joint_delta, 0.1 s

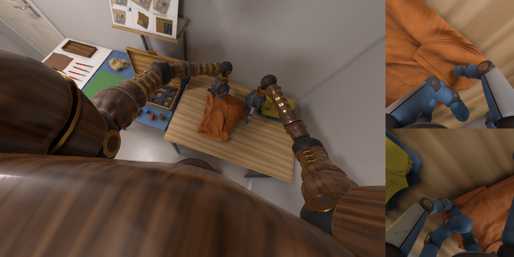R joints 40 45 -78 75 44 -89 -60, 717 -239 46, -4 0 -100, 0 100 0, 0, tips 0 -7 177, 140 0 161, 0 12 179, 26 0 113. L joints 15 61 -95 60 66 -72 -40, 750 21 45, 0 0 -100, 0 100 0, 32, tips 0 24 177, -26 0 114, 0 -27 179, -140 0 160. Torso joints 493. Base. Head 18 69. Camera 92 16 931, 34 12 -93, 31 -95 0

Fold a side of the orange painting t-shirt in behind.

Rt500503498i500500500m499493497r500500501 L491491502476496513489499i500500500m500500500r500500500 B500500500
